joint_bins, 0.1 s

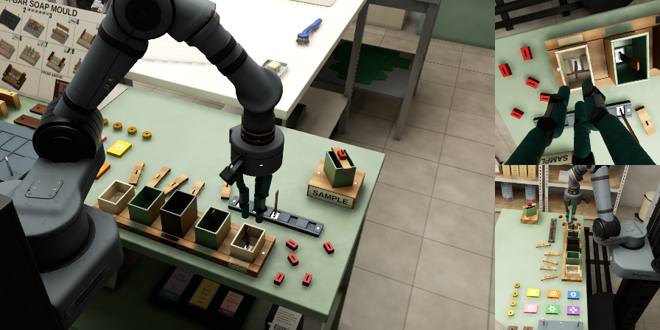R joints -20 82 27 112 -12 47 -106, 366 -248 111, 0 0 -100, -52 86 0, 21. Torso joints 792. Base. Camera -326 -527 847, 71 31 -63, 42 -91 3

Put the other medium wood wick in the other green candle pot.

131 115 133 115 125 137 135 42 128 128 128 128
